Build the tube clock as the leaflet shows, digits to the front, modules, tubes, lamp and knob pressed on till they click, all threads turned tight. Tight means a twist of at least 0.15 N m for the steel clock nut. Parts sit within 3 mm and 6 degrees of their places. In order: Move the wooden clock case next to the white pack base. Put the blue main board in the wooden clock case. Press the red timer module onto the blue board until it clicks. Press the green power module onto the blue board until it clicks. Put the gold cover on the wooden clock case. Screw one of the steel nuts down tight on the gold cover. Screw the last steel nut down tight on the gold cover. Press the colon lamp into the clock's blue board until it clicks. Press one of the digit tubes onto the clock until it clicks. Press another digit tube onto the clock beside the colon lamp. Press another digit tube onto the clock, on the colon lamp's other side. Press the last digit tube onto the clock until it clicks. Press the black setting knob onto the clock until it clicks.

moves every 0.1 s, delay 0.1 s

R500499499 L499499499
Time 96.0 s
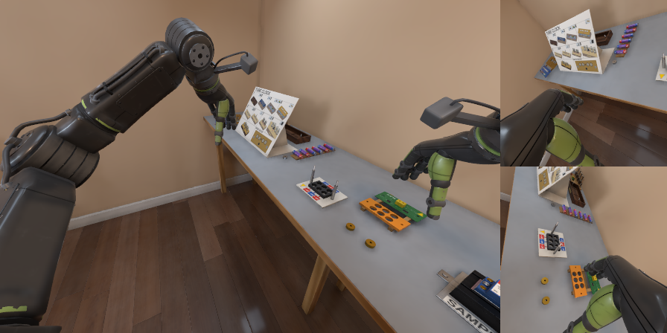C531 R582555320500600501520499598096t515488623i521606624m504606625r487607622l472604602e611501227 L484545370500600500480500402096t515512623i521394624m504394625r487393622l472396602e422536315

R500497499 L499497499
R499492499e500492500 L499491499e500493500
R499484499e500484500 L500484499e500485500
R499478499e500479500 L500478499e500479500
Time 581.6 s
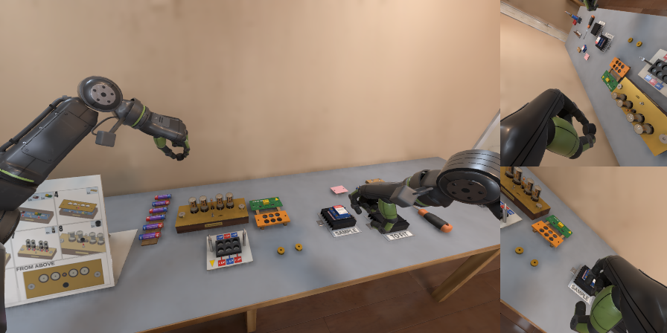C531 R573587330500600500468501595017t517524606i517570608m506544574r490541566l478539560e629557251 L448561369493591541402501481007t516470624i516440626m507455563r490457556l478458551e390557297

hold
hold
hold
hold
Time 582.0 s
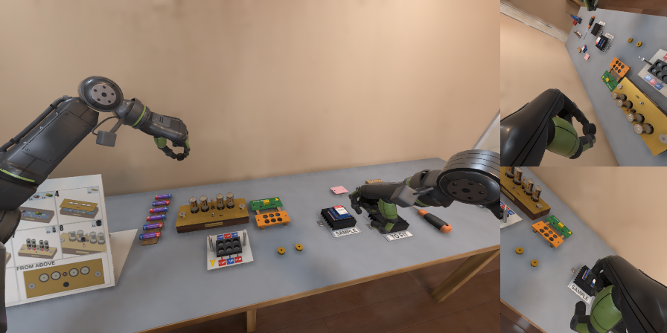C531 R574586330501600500468501595017t517524606i517570608m506544574r490541566l478539560e630557251 L449562369493591542402502481007t516470624i516440626m507455563r490457556l478458551e391557297

hold
Lt500490497
hold
hold
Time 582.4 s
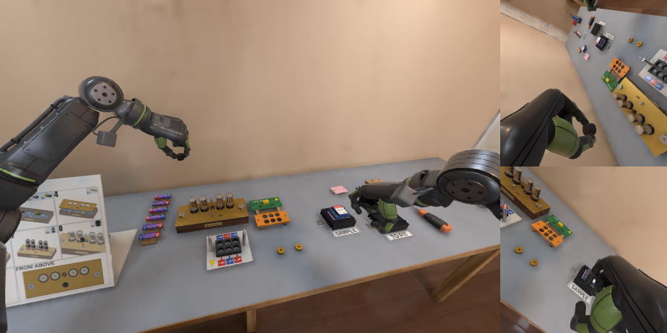C531 R574586330501600500468501595017t517524606i517570608m506544574r490541566l478539560e630557251 L449562369493591541402502481007t516470624i516440626m507455563r490457556l478458551e391557297

L507514497
L514531496
L519541495
L521546494
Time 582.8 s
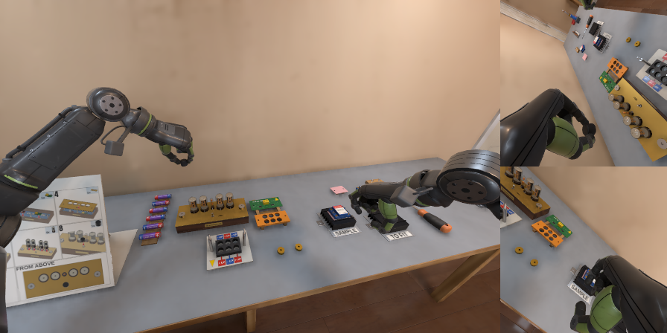C531 R574586330501600500468501595017t517524606i517570608m506544574r490541566l478539560e630557251 L452568368493591541402501481007t515470624i516440626m507455563r490457556l478458551e390559296

L522549494
L522549494
L522548494501500501500e502514500
L520547494e503513501
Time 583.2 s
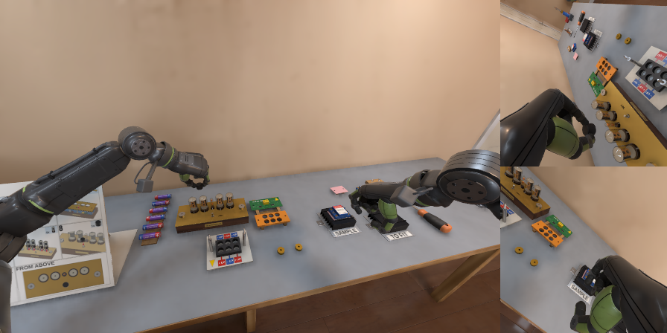C531 R574586330501600500468501595017t517524606i517570608m506544574r490541566l478539560e630557251 L461590366493591541402501481007t515470624i516440626m507455563r490457556l478458551e389567295

L514541495e502512500
L507533497
L502517498
L500504499
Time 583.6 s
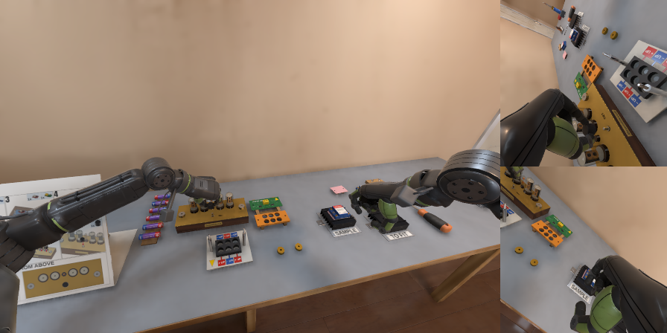C531 R574586330501600500468501595017t517524606i517570608m506544574r490541566l478539560e630557251 L467608365492590542402500481007t515470624i516440626m507455563r490457556l478458551e390572295

L500499499
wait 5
L500498499
hold
hold
hold
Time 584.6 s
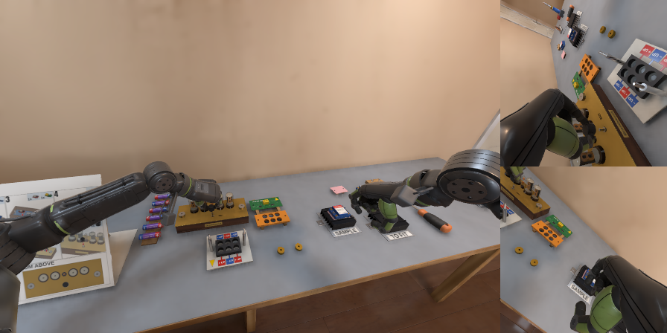C531 R574586330501600500468501595017t517524606i517570608m506544574r490541566l478539560e630557251 L468609365492590542402501481007t515470624i516440626m507455563r490457556l478458551e390572295

L499503500
L498506501500500499500
L499508501
L500506500
L500504499
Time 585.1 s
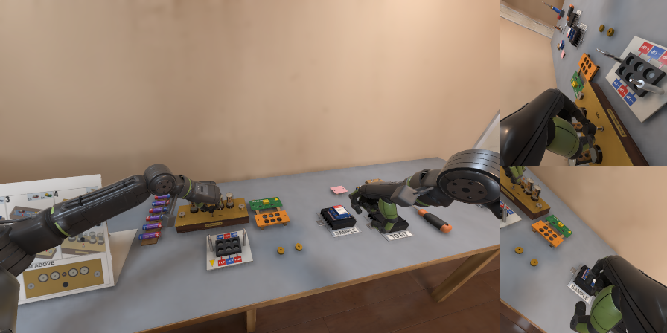C531 R574586330501600500468501595017t517524606i517570608m506544574r490541566l478539560e630557251 L467612365493590542402501481007t515470624i516440626m507455563r490457556l478458551e390573294

hold
L500499499
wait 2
L501499499
L501500499
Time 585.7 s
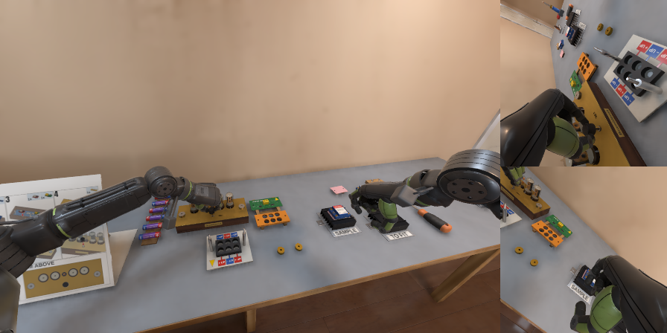C531 R574586330501600500468501595017t517524606i517570608m506544574r490541566l478539560e630557251 L467613365493590542402501481007t515470624i516440626m507455563r490457556l478458551e390573294

L501502499
L500503499
L500503499
L500503499
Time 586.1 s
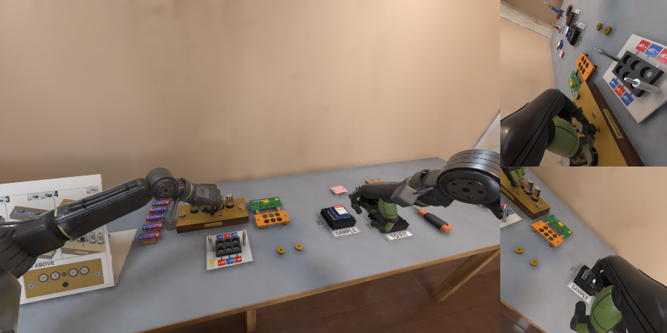C531 R574586330501600500468501595017t517524606i517570608m506544574r490541566l478539560e630557251 L468614365493590542402501481007t515470624i516440626m507455563r490457556l478458551e390574294

L500502499
L500502499
L500503499
L500503499
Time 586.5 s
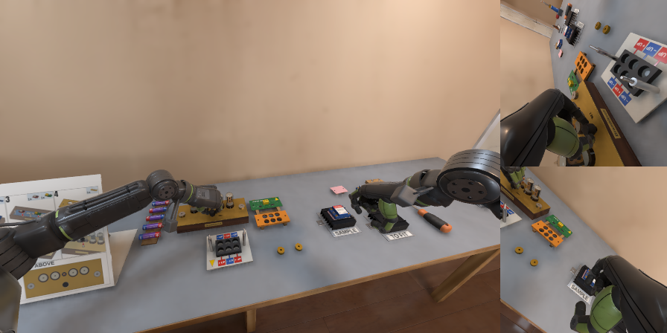C531 R574586330501600500468501595017t517524606i517570608m506544574r490541566l478539560e630557251 L468616365493590542402501481007t515470624i516440626m507455563r490457556l478458551e390574294

hold
hold
hold
Lt501495499i501504499
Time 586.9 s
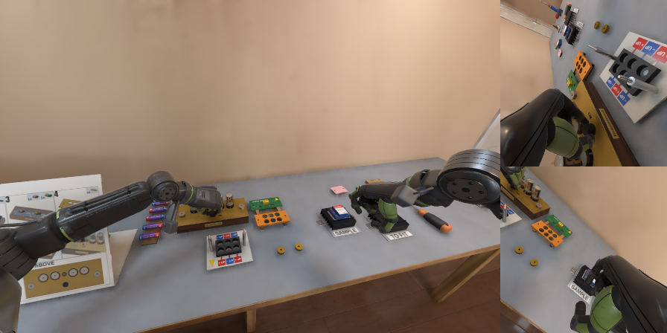C531 R574586330501600500468501595017t517524606i517570608m506544574r490541566l478539560e630557251 L468617365493590542402501481007t515470624i516440626m507455563r490457556l478458551e390575294

Lt501500500i500501500
Lt500502500i500498500
Lt500504500i499496500
Lt500504500
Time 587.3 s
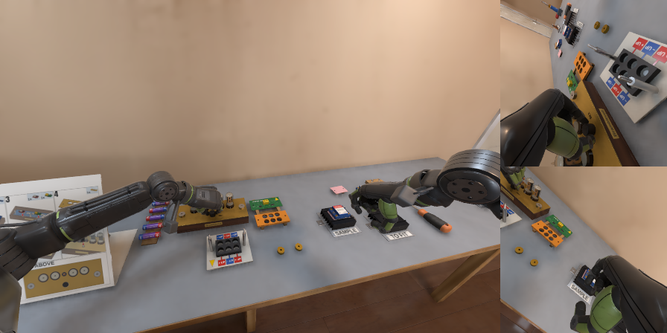C531 R574586330501600500468501595017t517524606i517570608m506544574r490541566l478539560e630557251 L468617365493590542402501481010t515471624i515438626m507455563r490457556l478458551e390575294

Li500497500
Lt501500500i500497500m500501505r500502504l500502504
Lt500499500m500501504r500501503l500501503
Lm499501508r500502507l501502506
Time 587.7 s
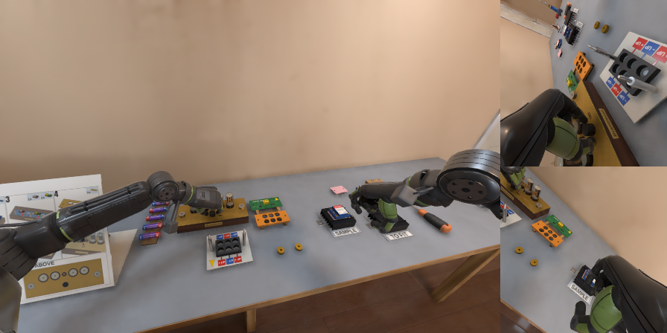C531 R574586330501600500468501595017t517524606i517570608m506544574r490541566l478539560e630557251 L468617365493590542402501481014t515474624i515434626m507456565r490458558l478459552e390575294

Lr500500504
L500495499r500500504l500500503
L500487499m500500502r500500502l500500502
L500486499t500495500i500507499m500500504r500501503l500501503
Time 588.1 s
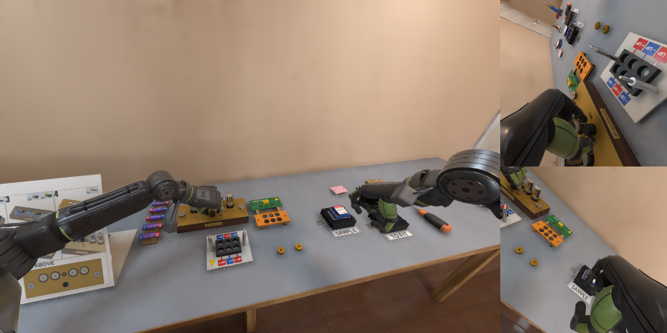C531 R574586330501600500468501595017t517524606i517570608m506544574r490541566l478539560e630557251 L468616365493590542402501481014t515473624i515433626m506457571r490459563l478460557e390574294

L499492499499500501500m500500503
Lt500495500i500507500r500501502
L499499499500500501500t500496500i501505500l501500500
Lt500496500i501505500
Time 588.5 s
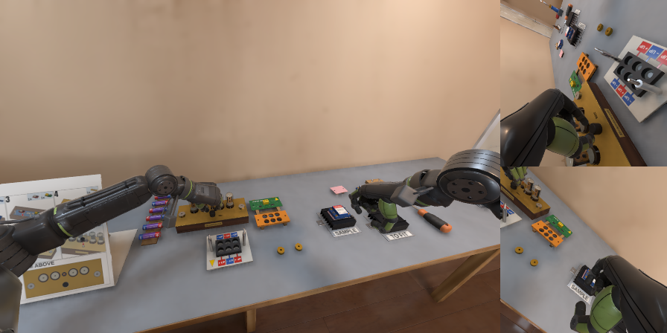C531 R574586330501600500468501595017t517524606i517570608m506544574r490541566l478539560e630557251 L467613365492591541402500481005t515468624i515440626m506457574r490460566l478461560e390573295

L500499499500500501500t500496500
L500499499t500499500i500501500
Lt500495498i500505498m500500499r500500499l500500499
Lt500499500i499500500m500500501r500499500l500499500
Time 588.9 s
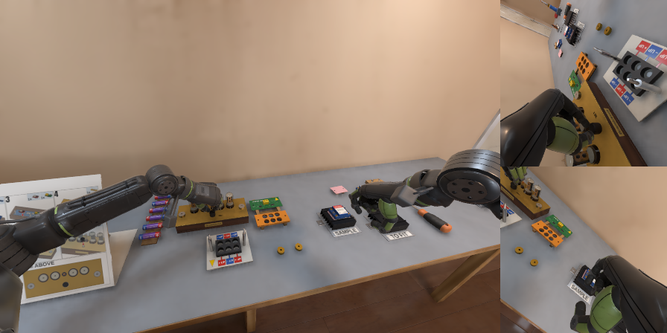C531 R574586330501600500468501595017t517524606i517570608m506544574r490541566l478539560e630557251 L467613365491591541402499481000t515465624i516444625m506457574r490460566l479461560e390573295

L500501499t500496499i500504499m500500499r500500499l500500499
L500503499t501495499i501504499m500500497r500500497l500500498
L500505499t500495498i501506498r500500497l501500497
L499507499i501505498m500500497r500500497
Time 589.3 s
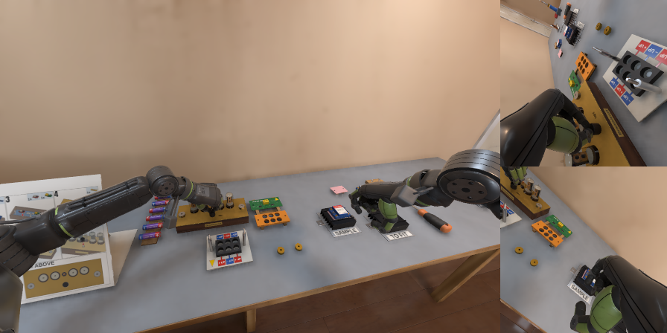C531 R574586330501600500468501595017t517524606i517570608m506544574r490541566l478539560e630557251 L467614365492591542402499481000t516460623i516446625m506457572r490460564l479461558e390574295

L498509499t500503502i500498501m500500502r500500502l500500502
L498511499t501503501i500499500m500500503r500500503
L498513499t502498500i501503499m500500502r500500502l500500502
L498515499t502496498i501505498m500500497r500499498l500499498
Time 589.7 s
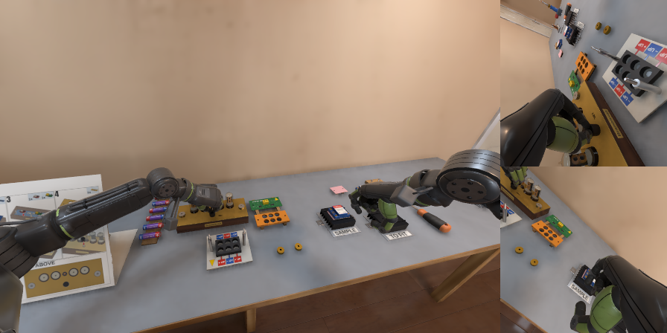C531 R574586330501600500468500595017t517524606i517570608m506544574r490541566l478539560e630557252 L468614366492590543402500481000t513462624i516446625m506457573r490460565l479461559e390574295

L497516499r500500497l501500497
L497517499r500500497l501500497
L497518499m500500497r500500497l501499498
L497519499m500500497r500500497l500500498
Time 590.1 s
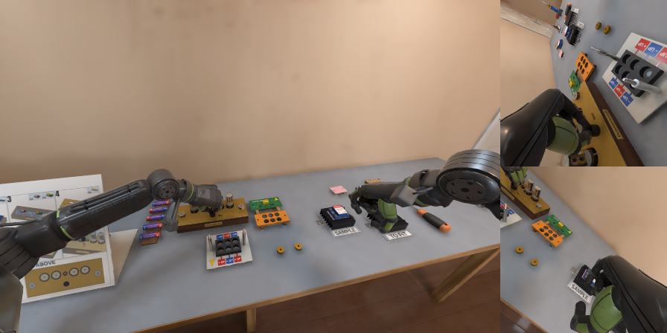C531 R574586330501600500468500595017t517524606i517570608m506544574r490541566l478539560e629557252 L468615366493590544402501481000t513463623i517447624m506457570r490460562l479461556e390575296

hold
L496519499m500500497r500499497l500500498
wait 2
L496508500m500499498r499499499l500499499
L497497499
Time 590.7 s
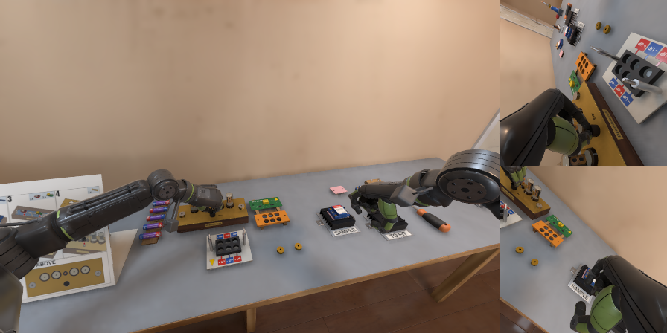C531 R574586331501600500468500595017t517524606i517570608m506544574r490541566l478539560e629557253 L468615367493590544402501481000t513463623i517447624m506456566r490459558l479460553e390575296

L498485496
L500472491t502496499
L502459484t501503501i500497501m500500502r500500502l500500501
L504452480t500513502i498486502m500502504r500500504
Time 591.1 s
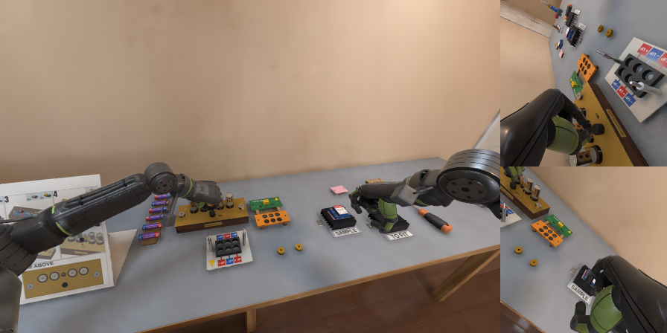C531 R574586330501600499468501595017t517524606i517570608m506544574r490541566l478539560e630557251 L468609363491591541402499481000t515460623i517448624m506455564r490458558l478459552e390572294

L504451481t500520502i498479502m500501508r501503505l501502505
L504452484i498481501r500501506l500501503
L503460487m500500505
L502470490500501500500r500499503l500500502e501487503
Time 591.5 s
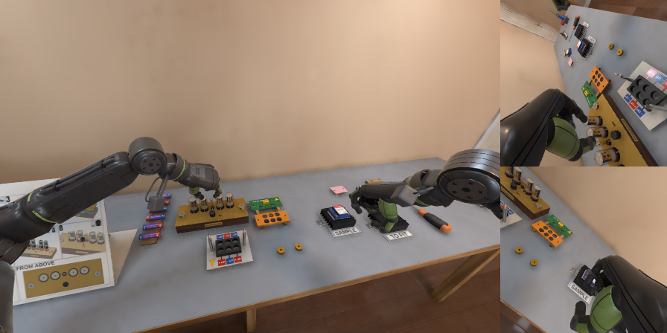C531 R574586330501600500468501595017t517524606i517570608m506544574r490541566l478539560e630557252 L469588356491591542402499481019t515477625i515430626m506457571r490460563l479461556e390566296

L501483494m500500502r500500502
hold
Ll500500502
hold
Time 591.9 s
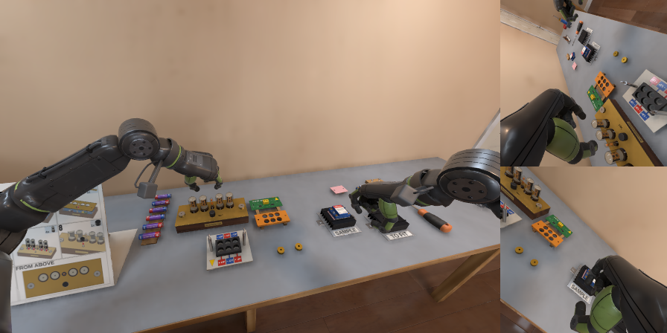C531 R574586330501600500468501595017t517524606i517570608m506544574r490541566l478539560e630557252 L470580354492591542402499482025t515480625i515425626m506457574r490460566l478461558e390562297

hold
hold
Ll501500500
hold
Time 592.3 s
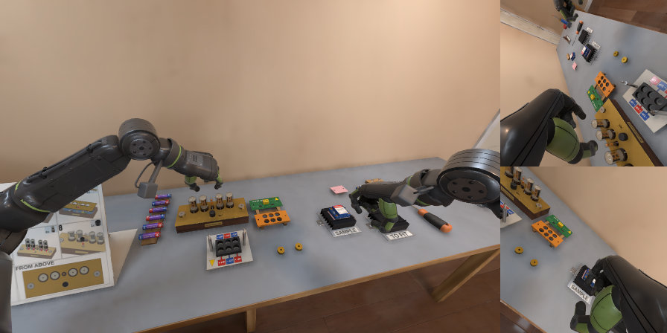C531 R574586330501600500468501595017t517524606i517570608m506544574r490541566l478539560e630557251 L470580354492591542402499482025t515480625i515425626m506457574r490460566l478461559e390562297

hold
hold
hold
hold
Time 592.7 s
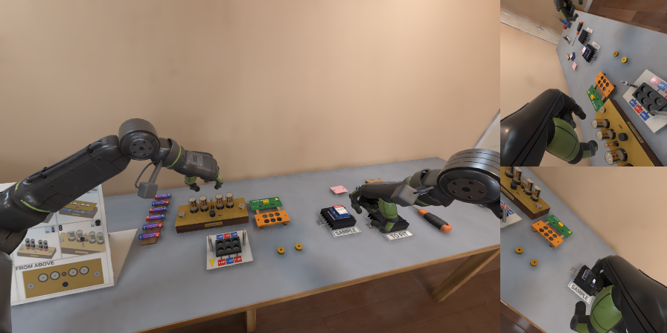C531 R574586330501600500468501595017t517524606i517570608m506544574r490541566l478539560e630557251 L470580354492591542402499482025t515480625i515425626m506457574r490460566l479460559e390562297

done
